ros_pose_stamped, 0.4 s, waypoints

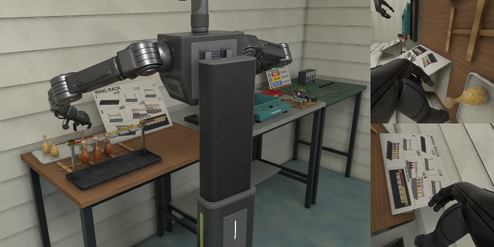R 520 -328 1061, 57 -3 -82, 56 74 37, 50, tips 12 8 105, 20 71 105, 5 70 105, -8 34 55, -18 33 50. L 605 302 987, 63 -6 -78, 10 99 0, 30, tips 12 -10 105, 12 -68 105, 6 -36 62, -9 -33 56, -18 -33 50. Base. Camera -999 740 1534, 80 -51 -32, -54 -84 -2
right_pose: {position: {x: 0.5205, y: -0.3281, z: 1.0610}, orientation: {x: 0.347, y: 0.889, z: 0.096, w: 0.284}}
right_gripper: {position: 0.0501}
right_thumb: {thumb_x: 0.0125, thumb_y: 0.0079, thumb_z: 0.1047}
right_index: {index_x: 0.0196, index_y: 0.0707, index_z: 0.1053}
right_middle: {middle_x: 0.0053, middle_y: 0.0703, middle_z: 0.1054}
right_ring: {ring_x: -0.0082, ring_y: 0.0338, ring_z: 0.0554}
right_little: {little_x: -0.0182, little_y: 0.0329, little_z: 0.0497}
left_pose: {position: {x: 0.6046, y: 0.3019, z: 0.9867}, orientation: {x: 0.049, y: 0.942, z: -0.015, w: 0.333}}
left_gripper: {position: 0.0296}
left_thumb: {thumb_x: 0.0125, thumb_y: -0.0100, thumb_z: 0.1048}
left_index: {index_x: 0.0124, index_y: -0.0683, index_z: 0.1051}
left_middle: {middle_x: 0.0056, middle_y: -0.0361, middle_z: 0.0619}
left_ring: {ring_x: -0.0087, ring_y: -0.0333, ring_z: 0.0556}
left_little: {little_x: -0.0182, little_y: -0.0326, little_z: 0.0496}
base: {forward: 0.0000, left: 0.0000, turn_left: 0.000}

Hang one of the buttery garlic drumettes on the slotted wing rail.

right_pose: {position: {x: 0.5204, y: -0.3277, z: 1.0608}, orientation: {x: 0.347, y: 0.889, z: 0.096, w: 0.284}}
right_gripper: {position: 0.0500}
right_thumb: {thumb_x: 0.0124, thumb_y: 0.0076, thumb_z: 0.1046}
right_index: {index_x: 0.0196, index_y: 0.0709, index_z: 0.1053}
right_middle: {middle_x: 0.0053, middle_y: 0.0704, middle_z: 0.1054}
right_ring: {ring_x: -0.0082, ring_y: 0.0340, ring_z: 0.0546}
right_little: {little_x: -0.0178, little_y: 0.0330, little_z: 0.0488}
left_pose: {position: {x: 0.6194, y: 0.3013, z: 0.9684}, orientation: {x: 0.049, y: 0.942, z: -0.015, w: 0.333}}
left_gripper: {position: 0.0207}
left_thumb: {thumb_x: 0.0125, thumb_y: -0.0161, thumb_z: 0.1048}
left_index: {index_x: 0.0124, index_y: -0.0610, index_z: 0.1051}
left_middle: {middle_x: 0.0056, middle_y: -0.0361, middle_z: 0.0620}
left_ring: {ring_x: -0.0088, ring_y: -0.0339, ring_z: 0.0552}
left_little: {little_x: -0.0179, little_y: -0.0325, little_z: 0.0496}
base: {forward: 0.0000, left: 0.0001, turn_left: 0.000}
